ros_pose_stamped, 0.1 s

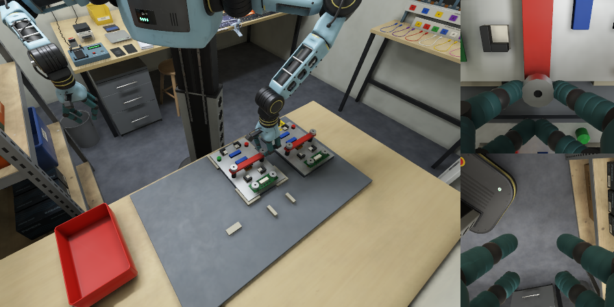R 324 -256 193, -7 -6 -100, 61 -79 0, 31, tips 19 -23 131, 19 24 131, -19 24 131, -19 -23 131. L 211 394 87, -7 6 -100, -64 -77 0, 19, tips 19 18 131, 19 -17 131, -19 -8 130, -19 4 129. Base. Camera 810 428 716, -64 -19 -75, -27 96 -1
right_pose: {position: {x: 0.3236, y: -0.2563, z: 0.1926}, orientation: {x: 0.946, y: 0.321, z: -0.043, w: 0.015}}
right_gripper: {position: 0.0308}
right_thumb: {thumb_x: 0.0189, thumb_y: -0.0234, thumb_z: 0.1306}
right_index: {index_x: 0.0186, index_y: 0.0237, index_z: 0.1305}
right_middle: {middle_x: -0.0186, middle_y: 0.0235, middle_z: 0.1310}
right_ring: {ring_x: -0.0186, ring_y: -0.0235, ring_z: 0.1309}
left_pose: {position: {x: 0.2114, y: 0.3938, z: 0.0873}, orientation: {x: -0.939, y: 0.341, z: 0.042, w: 0.016}}
left_gripper: {position: 0.0191}
left_thumb: {thumb_x: 0.0186, thumb_y: 0.0180, thumb_z: 0.1307}
left_index: {index_x: 0.0186, index_y: -0.0173, index_z: 0.1307}
left_middle: {middle_x: -0.0186, middle_y: -0.0075, middle_z: 0.1295}
left_ring: {ring_x: -0.0186, ring_y: 0.0041, ring_z: 0.1295}
base: {forward: 0.0000, left: 0.0000, turn_left: 0.000}

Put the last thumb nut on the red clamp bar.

right_pose: {position: {x: 0.3239, y: -0.2562, z: 0.1925}, orientation: {x: 0.946, y: 0.321, z: -0.043, w: 0.014}}
right_gripper: {position: 0.0310}
right_thumb: {thumb_x: 0.0187, thumb_y: -0.0242, thumb_z: 0.1307}
right_index: {index_x: 0.0186, index_y: 0.0234, index_z: 0.1305}
right_middle: {middle_x: -0.0186, middle_y: 0.0230, middle_z: 0.1309}
right_ring: {ring_x: -0.0186, ring_y: -0.0229, ring_z: 0.1308}
left_pose: {position: {x: 0.2215, y: 0.3991, z: 0.0868}, orientation: {x: -0.788, y: 0.614, z: 0.035, w: 0.028}}
left_gripper: {position: 0.0040}
left_thumb: {thumb_x: 0.0183, thumb_y: 0.0108, thumb_z: 0.1286}
left_index: {index_x: 0.0191, index_y: -0.0042, index_z: 0.1258}
left_middle: {middle_x: -0.0186, middle_y: 0.0020, middle_z: 0.1250}
left_ring: {ring_x: -0.0186, ring_y: -0.0050, ring_z: 0.1252}
